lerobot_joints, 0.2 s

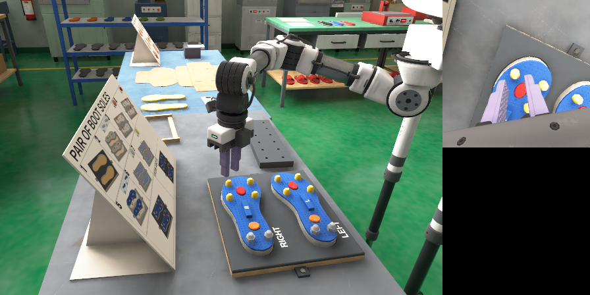R joints 22 104 -88 92 -77 91 111, 735 225 84, 0 0 -100, -66 -76 0, 25. Torso joints 575. Base. Camera 743 902 510, 2 -88 -48, -100 -3 2
{"j1.pos": 22.3, "j2.pos": 103.6, "j3.pos": -88.2, "j4.pos": 91.5, "j5.pos": -76.5, "j6.pos": 91.4, "j7.pos": 110.6, "grip.pos": 23, "t1.pos": 575.0, "forward.pos": 0.0, "left.pos": 0.0, "turn_left.pos": 0.0}

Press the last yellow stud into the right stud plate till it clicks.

{"j1.pos": 24.1, "j2.pos": 107.0, "j3.pos": -83.6, "j4.pos": 92.9, "j5.pos": -72.8, "j6.pos": 95.4, "j7.pos": 111.5, "grip.pos": 52, "t1.pos": 575.1, "forward.pos": 0.2, "left.pos": -0.1, "turn_left.pos": 0.0}
